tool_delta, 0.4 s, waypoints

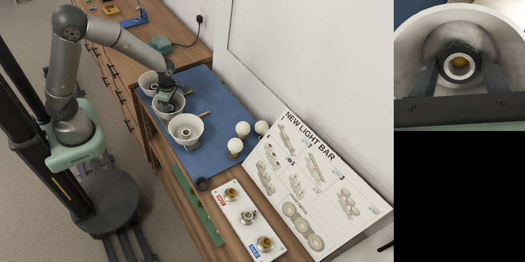R -118 891 840, 0 100 0, -32 0 -95, 54. Base. Camera 953, 0 78 62, 100 -1 0

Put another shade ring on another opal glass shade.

R500500501499500537491
